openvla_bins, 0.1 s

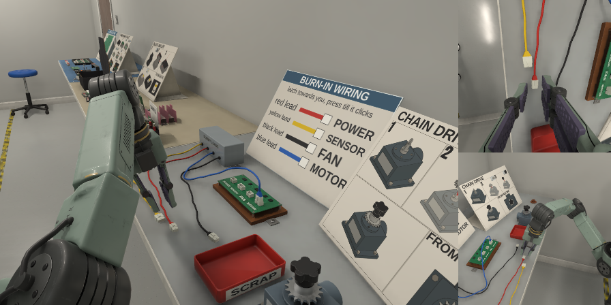R -145 101 719, 24 84 48, 85 -42 33, 23. Camera 1296, 0 -92 -39

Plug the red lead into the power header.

131 133 133 117 124 138 48
